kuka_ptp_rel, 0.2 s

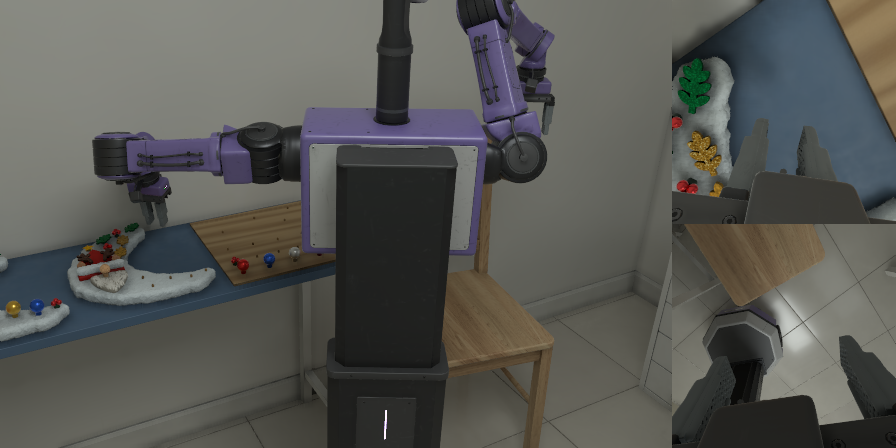R joints 160 -17 -29 108 47 -76 -14, 450 -349 344, 0 0 -100, 0 -100 0, 94. L joints 106 94 55 89 -67 -72 0, 431 578 89, 18 -5 -98, -24 -97 0, 28. Torso joints 762. Base. Camera -1256 80 927, 89 2 -45, 2 -100 1

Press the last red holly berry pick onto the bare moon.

R: PTP_REL {A1 0.00, A2 0.00, A3 0.00, A4 0.24, A5 -0.02, A6 0.29, A7 -0.23}
L: PTP_REL {A1 -3.15, A2 1.87, A3 2.54, A4 10.95, A5 -4.58, A6 -4.37, A7 16.01}
SET_torso({t1 1.4})
